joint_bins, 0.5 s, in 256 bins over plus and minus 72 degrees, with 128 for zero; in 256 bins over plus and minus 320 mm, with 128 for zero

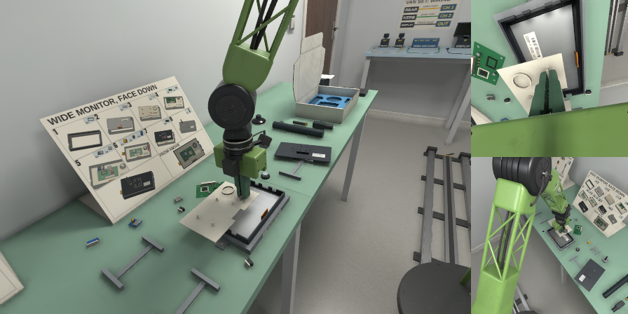R joints 2 43 113 3 26 -61, 788 -22 852, -3 2 -100, -83 55 3, 3. Torso joints 637. Base. Camera 762 425 1246, 7 -85 -52, -100 -4 -8

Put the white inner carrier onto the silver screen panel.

131 126 142 124 113 129 0 128 128 128 128
